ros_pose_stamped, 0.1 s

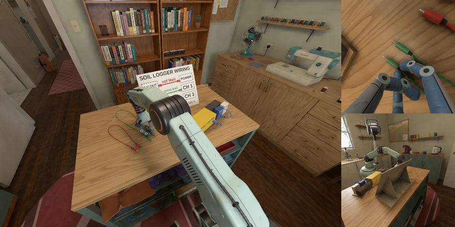R 547 16 817, -36 -14 -92, 85 35 -38, 20, tips 0 29 102, 12 6 146, -12 6 146. Base. Camera 54 168 1413, 65 -38 -66, -51 -86 0
pose: {position: {x: 0.5468, y: 0.0158, z: 0.8165}, orientation: {x: -0.547, y: -0.814, z: 0.161, w: 0.110}}
gripper: {position: 0.0205}
thumb: {thumb_x: 0.0000, thumb_y: 0.0286, thumb_z: 0.1017}
index: {index_x: 0.0118, index_y: 0.0057, index_z: 0.1461}
middle: {middle_x: -0.0117, middle_y: 0.0056, middle_z: 0.1461}
base: {forward: 0.0000, left: 0.0000, turn_left: 0.000}

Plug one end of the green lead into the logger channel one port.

pose: {position: {x: 0.5463, y: 0.0156, z: 0.8147}, orientation: {x: -0.546, y: -0.814, z: 0.162, w: 0.111}}
gripper: {position: 0.0228}
thumb: {thumb_x: 0.0000, thumb_y: 0.0286, thumb_z: 0.1018}
index: {index_x: 0.0118, index_y: 0.0092, index_z: 0.1481}
middle: {middle_x: -0.0117, middle_y: 0.0096, middle_z: 0.1481}
base: {forward: 0.0000, left: 0.0002, turn_left: 0.000}
